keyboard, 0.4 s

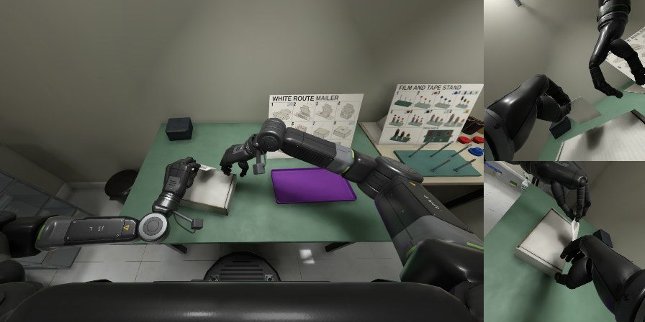R -24 492 330, 0 100 0, -98 0 21, 33, tips 15 23 125, 21 71 125, 4 71 125, -12 71 122, -28 74 109. L -158 453 328, 17 57 80, -12 82 -56, 0, tips 15 -39 123, 21 -49 125, 4 -51 126, -12 -46 121, -27 -49 109. Base. Head 0 52. Camera 645, 0 79 62, 100 0 0

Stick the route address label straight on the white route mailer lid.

R> x1 L> a1 f23 s10 q1
